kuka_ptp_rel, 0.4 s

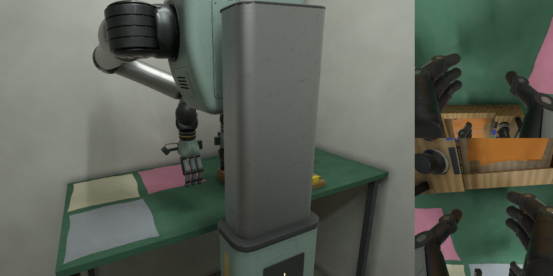R joints 81 28 -117 131 -71 -29 10, 302 -123 105, 4 0 -100, -100 0 -4, 66, tips 0 -42 145, 23 41 147, 0 41 147, -23 41 147. L joints 86 9 -121 127 -67 -25 24, 287 49 107, 6 0 -100, 100 -1 6, 66, tips 0 42 145, 23 -42 147, 0 -41 147, -23 -41 146. Torso joints 854. Base. Camera -556 349 490, 88 -40 -26, -42 -91 -3

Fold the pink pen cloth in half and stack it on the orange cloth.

R: PTP_REL {A1 0.09, A2 -9.23, A3 3.04, A4 -10.47, A5 0.11, A6 6.77, A7 -0.45}
R: GRIP(72.2)
L: PTP_REL {A1 2.41, A2 12.63, A3 -2.81, A4 -1.08, A5 5.14, A6 2.54, A7 -15.41}
L: GRIP(71.8)
SET_torso({t1 -1.4})
